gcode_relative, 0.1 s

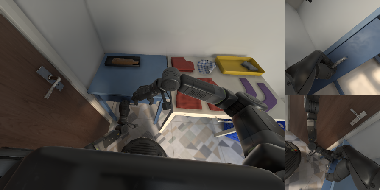R 329 24 903, 6 0 -100, -4 100 -1, 60, tips 15 9 124, 21 84 126, 4 84 125, -13 85 122, -28 87 109. L 448 155 685, 89 1 -45, -45 1 -89, 0, tips 14 -42 124, 21 -47 125, 4 -44 122, -12 -43 120, -27 -47 109. Base. Head 5 55. Camera 80 7 1373, 54 5 -84, 9 -100 0

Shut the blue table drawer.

T1 G91 G1 X0.0 Y0.0 Z0.0 A0.0 B0.0 C0.0 S60.0
T2 G91 G1 X2.2 Y0.0 Z0.0
